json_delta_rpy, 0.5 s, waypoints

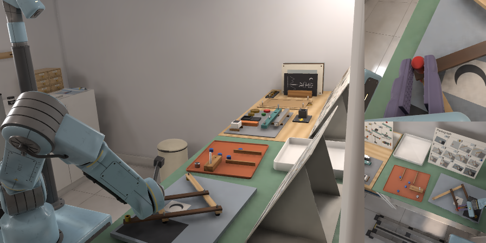R 364 219 65, -36 84 -40, 92 39 -1, 14. Base. Camera 883 -579 559, -44 85 -28, 89 44 -7

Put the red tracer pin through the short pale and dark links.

{"arm": {"position": {"x": 0.3, "y": -0.5, "z": -9.8}, "rotation": {"roll": -0.4, "pitch": -0.1, "yaw": 0.0}, "grip": 0.12}, "base": {"forward": 0.0, "left": 0.1, "turn_left": 0.0}}
